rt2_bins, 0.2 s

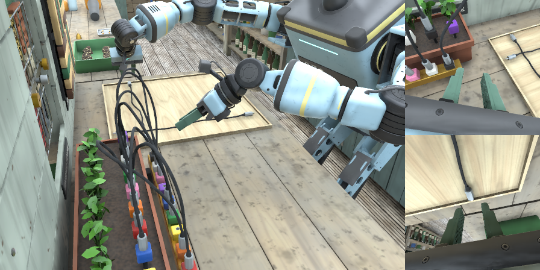R 650 -482 67, -11 -50 -86, 98 -21 0, 30. L 685 96 141, 68 -41 -61, -63 -75 -19, 30. Base. Camera 1007 809 577, -40 -76 -52, -88 47 0

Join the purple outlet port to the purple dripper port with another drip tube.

0 127 126 109 130 127 130 185 128 128 128 128 128 128 185 128 128 128
